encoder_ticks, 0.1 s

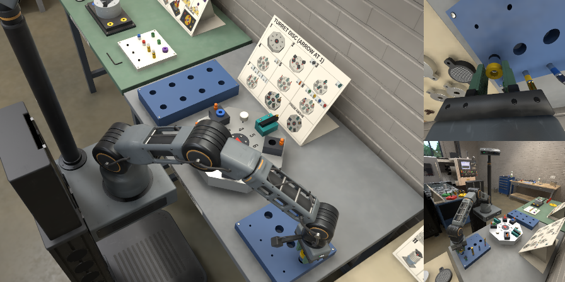R joints 55 53 67 0 60 -41, 391 -479 83, 0 0 -100, 25 97 0, 30. Torso joints 527. Base. Camera -91 -718 1153, 34 52 -78, 85 -52 2
2677,2656,2806,2045,2729,1583,30,527,0,0,2048

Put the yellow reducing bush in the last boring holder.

2675,2613,2795,2045,2783,1585,0,527,0,0,2048
